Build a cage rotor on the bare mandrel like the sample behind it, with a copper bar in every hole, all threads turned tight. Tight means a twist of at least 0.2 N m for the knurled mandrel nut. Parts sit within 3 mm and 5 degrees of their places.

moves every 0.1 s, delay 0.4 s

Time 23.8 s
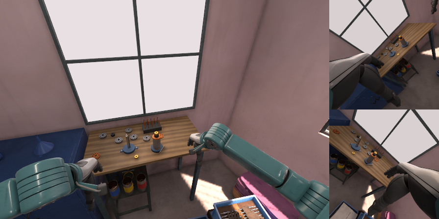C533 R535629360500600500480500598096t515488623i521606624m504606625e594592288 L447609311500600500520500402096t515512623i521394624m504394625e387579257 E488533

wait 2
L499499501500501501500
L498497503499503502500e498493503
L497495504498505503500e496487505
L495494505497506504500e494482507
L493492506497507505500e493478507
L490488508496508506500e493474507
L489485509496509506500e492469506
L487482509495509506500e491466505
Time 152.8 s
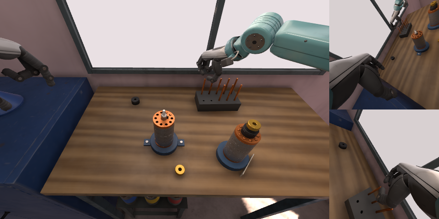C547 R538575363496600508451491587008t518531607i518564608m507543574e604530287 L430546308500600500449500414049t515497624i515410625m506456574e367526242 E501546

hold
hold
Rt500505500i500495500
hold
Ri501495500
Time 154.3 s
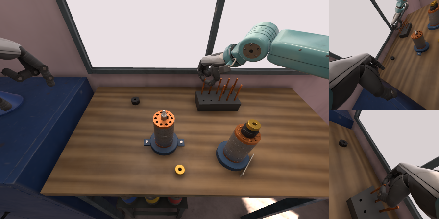C547 R538579363495600508452491587000t517535606i519554608m507543573e604532287 L430546308500600500449500414049t515497624i515410625m506456574e367526242 E501546

R500496500m500500497
R500488500m500500497
R500477500m500500497e499487499
R498466497e499480497
R494457491m500500497
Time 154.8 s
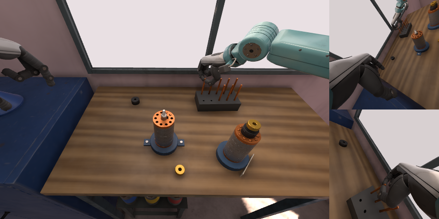C547 R538579363495600508452491587000t518536606i519553608m507543569e604532287 L430546308500600500449500414049t515497624i515410625m506456574e367526242 E501546

R487457480
R479464466500500499500
R472471456m500501498
R468476451
R467481449e493477496
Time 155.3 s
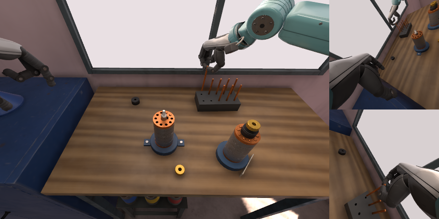C546 R536561359495600508452491587000t518536606i519553608m507543565e604523286 L430547308500600500449500414049t515497624i515410625m506456574e367526242 E501546

R466484448500499500500
R467488449
R469493452500500499500
R473497459
R479501468e485487502
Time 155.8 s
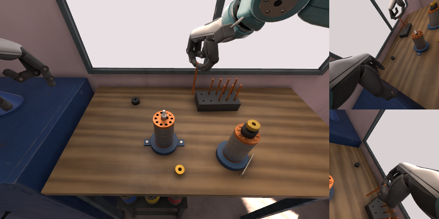C547 R519549333496600509452490587000t518536606i519553608m507544563e602512283 L430547308500600500449500414049t515497624i515410625m506456574e367526242 E501546

R486504479e489491501
R493504489
R497502495
hold
hold
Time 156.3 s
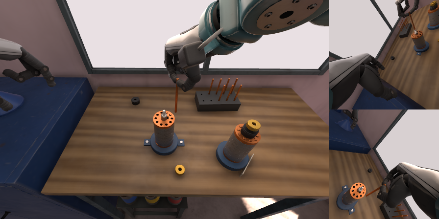C546 R507547314497600509452490587000t518536606i519553608m507544563e594504284 L430546308500600500449500414049t515497624i515410625m506456574e368526242 E501546

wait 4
R499501500
R499502500499500501500
R499503501
R500504501500500501500
R500505500
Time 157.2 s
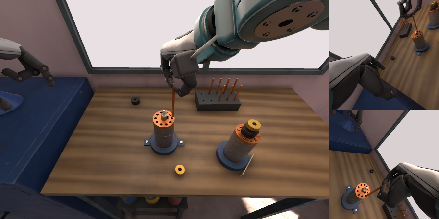C547 R506548312497600509452491587000t518536606i519553608m507544563e593504284 L430546308500600500449500414049t515497624i515410625m506456574e367526242 E501546

R500505500
R500504500
R500503500
hold
hold
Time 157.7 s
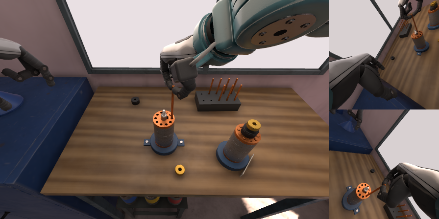C547 R506550312496600508452491587000t518536606i519553608m507544563e593505285 L430546308500600500449500414049t515497624i515410625m506456574e367526242 E501546

hold
R500502500t501506498i501495497m500501500
R500504500i501494497
R500509500i501494496
R500514500
R500520500
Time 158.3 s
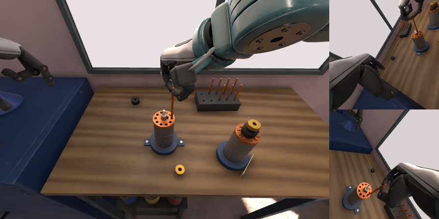C547 R506552312496600508452491587000t518536606i519553608m507545563e593506285 L430546308500600500449500414049t515497624i515410625m506456574e367526242 E501546

R500523499
R500527500
R500528500e500513506
R500525500e499510505
R500519500e499507504
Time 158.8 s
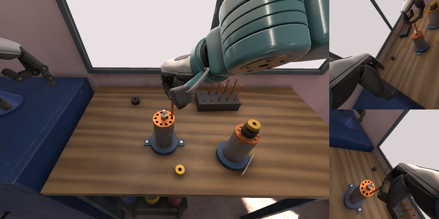C547 R506560312496600508452491587000t518536606i519552608m507545563e593510287 L430546308500600500449500414049t515497624i515410625m506456574e367526242 E501546

R500512500
R500507500
R500503500
R500501500
hold
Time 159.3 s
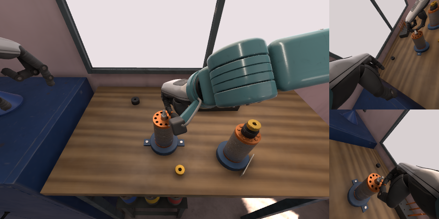C546 R506571312496600508452491587000t518536606i519552608m507545563e593515290 L430546308500600500449500414049t515497624i515410625m506456574e367526242 E501546

hold
Rt500503498i501497498
R500500500t500501500i500499500
Rt500499500i500501500
R500499500t500498500i499502500
R500496500t500497500i500502500
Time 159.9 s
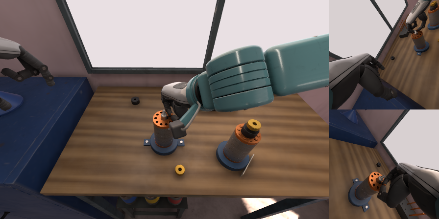C547 R506572312496600508452491587000t518536606i519553608m507545563e593515290 L430546308500600500449500414049t515497624i515410625m506456574e367526242 E501546

R501493501t500497501i499503500
R505488506500502500500t500493500i499509499m500499504
R511484514500503500500t500496500m500499506
R521489527500506500500t500499500i499506500
R531497539500509500500t500501500m499500506
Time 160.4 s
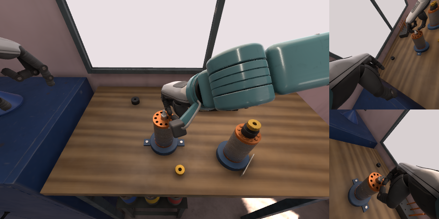C547 R506570313496600508452491587003t518533607i519556608m507545563e593515290 L430546308500600500449500414049t515497624i515410625m506456574e368526242 E501546

R538505547499511500500m499500505e519509491
R541508550500512500500m500500505e516508492
R541508551500512500500m500500502
R541509551500512500500m500500502
R540509549501512500500
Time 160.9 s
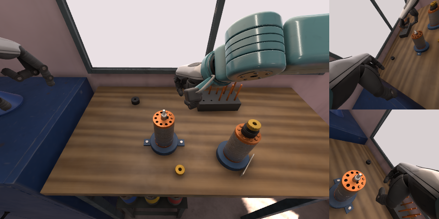C547 R518567328497600508463491593008t518530607i518564608m506544571e601516285 L430546308500600500449500414049t515497624i515410625m506456574e367526242 E501546

R536509545501511500500
R529508536501509500500
R521507527500507500500e497503503
R513505517
R506503508501502499500
